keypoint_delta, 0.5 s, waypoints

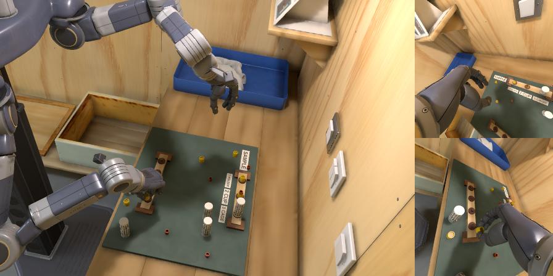R -98 912 647, 0 100 0, 62 0 78, 9, tips 15 34 124, 24 57 125, 6 58 125, -10 41 56, -22 41 52. L 105 662 785, -1 100 -9, -76 -6 -65, 28, tips 15 -25 124, 24 -68 125, 6 -69 125, -10 -40 66, -22 -39 60. Base. Camera 996, 7 71 70, 100 -10 0

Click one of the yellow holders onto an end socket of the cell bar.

R499520521505500506493500493t501517495i498492497m499493496r500501499l500501499 L500500500496500496503500502t500500500i500500500m500499500r500500500l500501500 B500500500
